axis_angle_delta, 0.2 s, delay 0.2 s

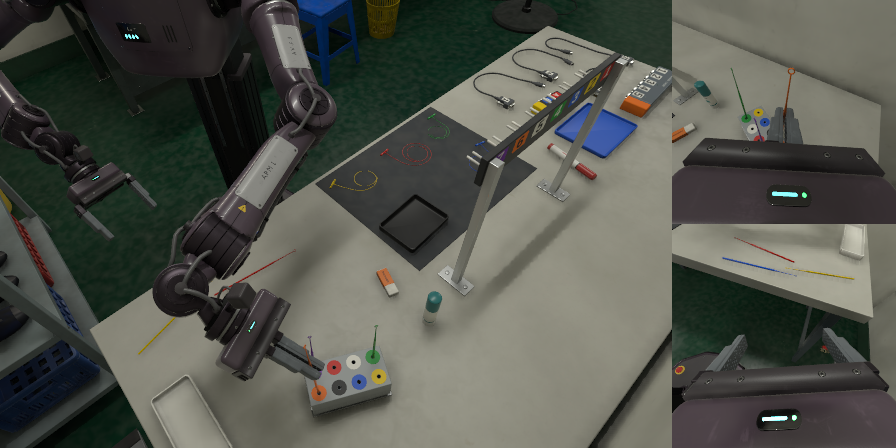R 398 -55 53, 38 70 -61, 92 -34 19, 110. L 710 427 179, 21 84 -49, 97 -24 0, 2. Camera 900 518 772, -60 -13 -79, -15 99 -5

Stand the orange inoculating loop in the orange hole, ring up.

right position: 0.0 0.0 0.0; rotation: 0.00 -1.00 -0.09 0.1
left position: 0.0 0.1 -1.9; rotation: -0.88 -0.46 0.07 0.4; gripper: 0.0
